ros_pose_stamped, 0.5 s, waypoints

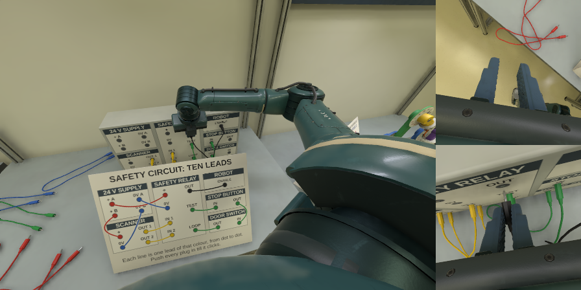R 545 -304 215, 43 -21 -88, -44 -90 0, 10. L 325 417 367, 46 1 -89, 1 -100 0, 25. Base. Head -41 40. Camera 94 -55 581, 58 -50 -64, -65 -76 0
right_pose: {position: {x: 0.5455, y: -0.3044, z: 0.2150}, orientation: {x: 0.943, y: -0.219, z: 0.244, w: 0.056}}
right_gripper: {position: 0.0103}
left_pose: {position: {x: 0.3252, y: 0.4168, z: 0.3675}, orientation: {x: -0.971, y: -0.005, z: -0.238, w: 0.002}}
left_gripper: {position: 0.0246}
base: {forward: 0.0000, left: 0.0000, turn_left: 0.000}
head: {pan: -0.712, tilt: 0.699}

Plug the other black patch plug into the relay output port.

right_pose: {position: {x: 0.5575, y: -0.3100, z: 0.2160}, orientation: {x: 0.943, y: -0.219, z: 0.244, w: 0.056}}
right_gripper: {position: 0.0000}
base: {forward: -0.0001, left: 0.0000, turn_left: 0.000}
